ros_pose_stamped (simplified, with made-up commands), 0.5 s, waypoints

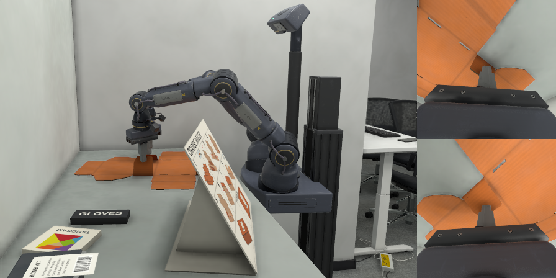R 586 -76 54, 0 10 -100, -81 58 6, 0. L 591 137 75, -1 -15 -99, 83 55 -9, 0. Base. Camera 453 1565 422, -8 -98 -19, -100 8 1
right_pose: {position: {x: 0.5865, y: -0.0755, z: 0.0539}, orientation: {x: -0.454, y: 0.890, z: 0.044, w: 0.022}}
right_gripper: {position: 0.0000}
left_pose: {position: {x: 0.5908, y: 0.1370, z: 0.0751}, orientation: {x: 0.470, y: 0.880, z: -0.067, w: 0.033}}
left_gripper: {position: 0.0000}
base: {forward: 0.0000, left: 0.0000, turn_left: 0.000}

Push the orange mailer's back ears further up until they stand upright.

right_pose: {position: {x: 0.5873, y: -0.0760, z: 0.0512}, orientation: {x: -0.454, y: 0.890, z: 0.036, w: 0.016}}
left_pose: {position: {x: 0.5905, y: 0.0985, z: 0.0512}, orientation: {x: 0.470, y: 0.882, z: -0.036, w: 0.017}}
base: {forward: 0.0000, left: 0.0001, turn_left: 0.000}
